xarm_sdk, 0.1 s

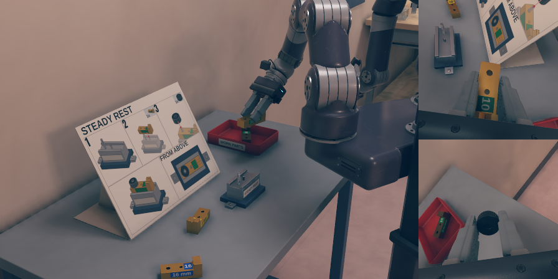R 457 -174 155, 80 3 -60, -19 -93 -31, 31. L 444 141 169, -13 73 -67, 99 17 0, 30. Base. Camera -796 1009 756, 79 -46 -40, -51 -86 0
right.set_servo_cartesian([456.5, -173.6, 155.0, -152.5, -47.9, -32.6])
right.set_gripper_position(280)
left.set_servo_cartesian([444.2, 140.7, 168.7, -179.9, -47.8, 99.7])
left.set_gripper_position(270)
base.move(0.0, 0.0, 0.0)

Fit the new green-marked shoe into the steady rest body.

right.set_servo_cartesian([455.9, -173.5, 155.6, -152.4, -47.9, -32.7])
right.set_gripper_position(0)
left.set_servo_cartesian([443.6, 140.0, 170.2, -180.0, -47.9, 99.7])
left.set_gripper_position(0)
base.move(-17.5, 0.3, 6.5)
